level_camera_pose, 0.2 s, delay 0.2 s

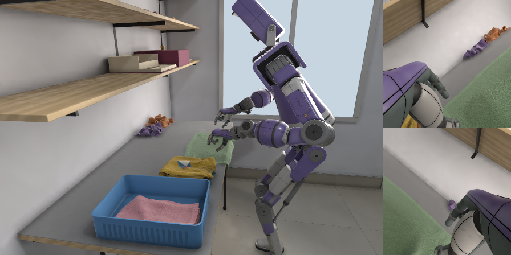R 164 491 1509, -48 88 -4, -87 -48 -10, 24, tips 15 20 124, 15 74 125, 7 43 75, -10 40 66. L 95 489 1150, -42 88 23, 76 48 -44, 24, tips 15 -20 124, 15 -74 125, 6 -43 74, -10 -41 66. Base. Camera 569, -1 32 95, 100 3 0
R541623627452588496413452490024t500500500i500500500m500500500r500500500 L524622537458588523576548456024t500500500i500500500m500500500r500500500 B500500500

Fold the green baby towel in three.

R534621631464593490413462468024t500499500m500500499r500500499 L527621551471593524567538436024i499500500
